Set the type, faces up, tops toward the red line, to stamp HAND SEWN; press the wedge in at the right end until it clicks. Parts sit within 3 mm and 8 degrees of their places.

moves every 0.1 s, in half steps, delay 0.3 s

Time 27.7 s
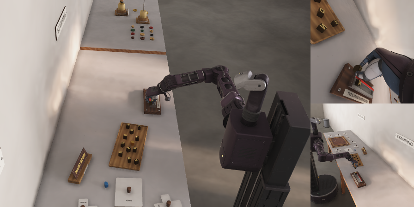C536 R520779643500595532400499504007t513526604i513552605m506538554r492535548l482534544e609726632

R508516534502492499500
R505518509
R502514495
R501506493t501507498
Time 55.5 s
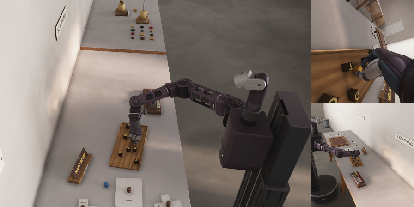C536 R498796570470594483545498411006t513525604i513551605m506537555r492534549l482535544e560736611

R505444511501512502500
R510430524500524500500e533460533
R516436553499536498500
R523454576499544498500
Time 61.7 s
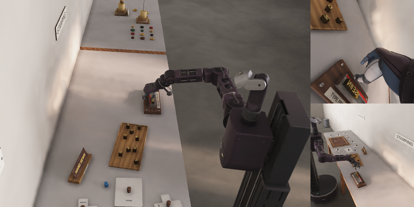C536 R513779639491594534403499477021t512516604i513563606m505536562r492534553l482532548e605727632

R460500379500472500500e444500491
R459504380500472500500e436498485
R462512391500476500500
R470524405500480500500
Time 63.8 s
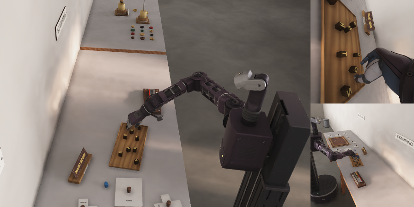C536 R496790591478593528418498443021t512516604i513563606m505536562r492534555l482533550e579733625

Rt500505500i500494500
R501510497
R499520498501498502500i500494499
R499524498t500504500i500493499
R501522497500500500500t500503500i500494500
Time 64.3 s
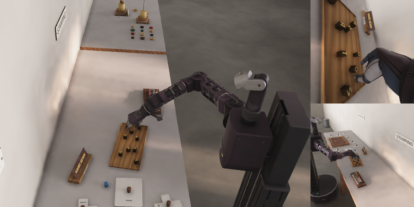C536 R496791591478593528418498442016t512519604i513559606m505536562r492534555l482533550e579733625

Rt500504500i500496500
R501502497t500504500i500496500
Rt500504500i500495500
Rt501500500i500499500
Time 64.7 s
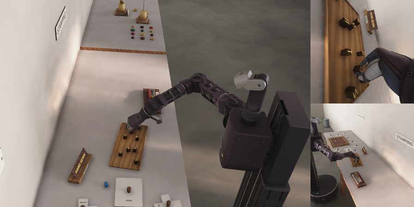C536 R496796591478593528419498442009t512523604i513553605m505536562r492534555l482533550e579735624

Rt501504499i501495498m500500499
Rt501507498i501493497m500500497r500500497l500500498
Rl501500498
Rt500509498i501493498m500500497
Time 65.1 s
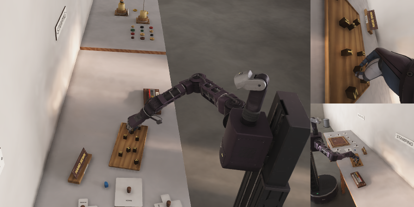C536 R496796591478593528419498442008t513523605i513552606m505536562r492534555l482533550e579735624

Rt500508498m500500497r500500498l501500498
Rr500500498l500500498
Rm500500497
Rr499500498l500500498
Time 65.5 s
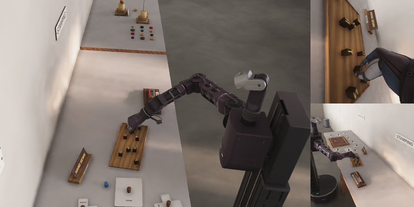C536 R496796591478593528419498442006t513525604i513551605m505537559r492534552l483532547e579735624

R501496497
R501484497m500501498r500501498l500501499
R501466502
R505444513500504500500
R512430532500510500500
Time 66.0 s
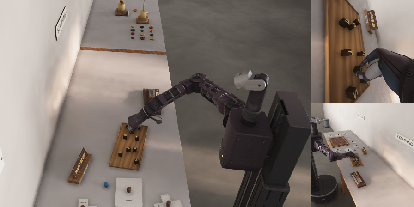C536 R496795591478593528419498442007t512525604i513551605m505537556r491534550l482533545e579735625

R524436564500516500500
R533454595500520500500
R537478611500522500500
R537490616500524500500
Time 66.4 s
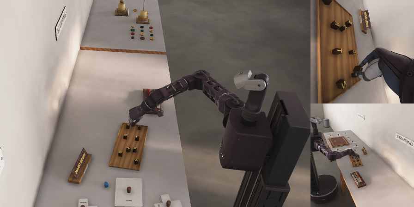C536 R498782599480593529415498448007t512525604i513551605m505538554r492535549l482533545e585730628

R539498615500526500500
R538498613500526500500
R539498615502526499500
R537500616503526501500
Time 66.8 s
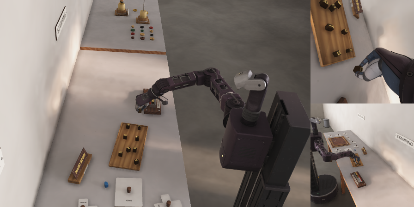C536 R506779623485594532407498463007t512525604i513551605m505538554r492535549l482533545e598728631

R536500614501526502500
R537500611500524500500
R533502600502520499500
R529504588502516499500
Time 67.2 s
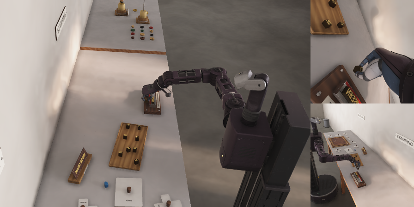C536 R514779648491594534402497481007t512525604i513551605m505538554r492535549l482533545e606728632

R526510568502512499500
R520518548503508501500
R510520520501504502500
R504518498500502500500
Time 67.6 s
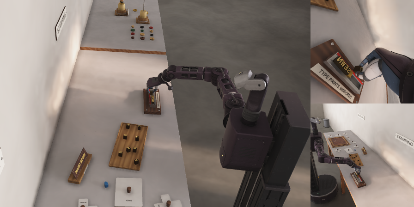C536 R521781667496594535400498493007t512525604i513551605m505538554r492535549l482533545e607728632

R500510491
hold
hold
hold
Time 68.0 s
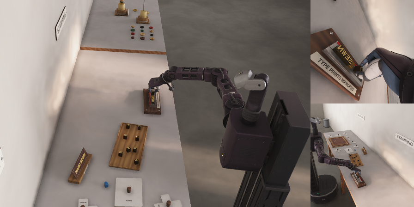C536 R522785670496593535400498495007t512525604i513551605m505538554r492535549l482533545e607728632

hold
R501500497
R500502496500502500500
R499506494
R499508494
R501510493
R501508493
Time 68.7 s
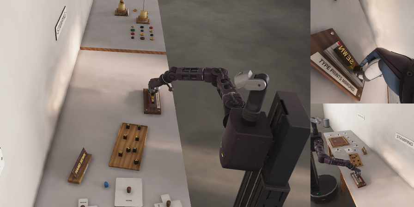C536 R522785669496593535400498496007t512525604i513551605m505538554r492535549l482533545e607729632

R501508493
R500506496
hold
hold
